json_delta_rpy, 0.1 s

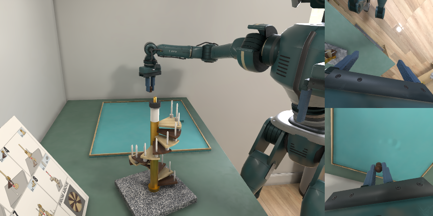R 209 -694 120, 0 -1 -100, 100 4 0, 18. L 379 174 292, 0 0 -100, 0 100 0, 110. Base. Camera 936 307 504, -59 -72 -37, -78 62 2

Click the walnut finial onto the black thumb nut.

{"right": {"position": {"x": 16.4, "y": 14.0, "z": 8.4}, "rotation": {"roll": -0.2, "pitch": 0.0, "yaw": 0.6}, "grip": 0.00}}
